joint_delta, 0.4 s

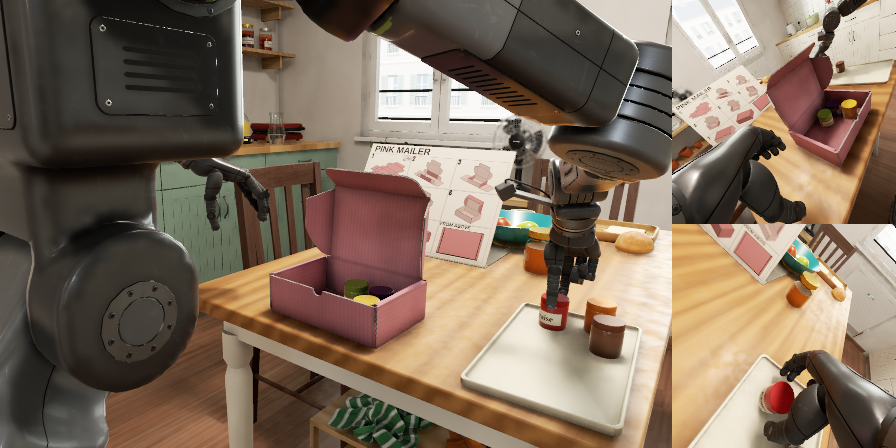R joints 63 34 -78 54 66 -46 18, 617 -280 56, -15 0 -99, 98 11 -15, 66, tips 15 6 124, 24 87 125, 6 87 126, -10 40 66, -21 39 59. L joints 23 73 -44 118 73 -34 7, 391 242 153, 0 -25 -97, -84 52 -14, 76, tips 15 -1 124, 21 -92 125, 4 -92 125, -13 -93 122, -28 -94 107. Torso joints 352. Base. Camera -218 -454 353, 78 59 -22, 61 -79 1

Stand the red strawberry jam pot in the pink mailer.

R498499500499498503500496t500503500i500496500m500497500r500501499l500500500 L500500500500500500500499t500501500m500500500r500500500l500499500 B500500500
